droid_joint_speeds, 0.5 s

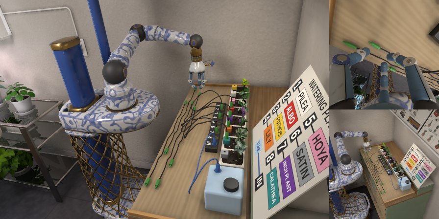R joints -96 72 -82 106 72 77 83, 386 311 85, 2 -4 -100, 2 -100 4, 35, tips 0 -45 147, 13 8 147, -14 8 146. Torso joints 582. Base. Camera 622 -910 661, -31 81 -50, 95 29 -11

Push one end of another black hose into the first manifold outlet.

[0.01, 0.04, 0.05, -0.04, 0.04, -0.02, 0.05, 0.76, 0.000, 0.000, 0.000, 0.000, 0.000, 0.000, 0.000, 0.000, 0.000, -0.001, 0.000, 0.000, 0.000]
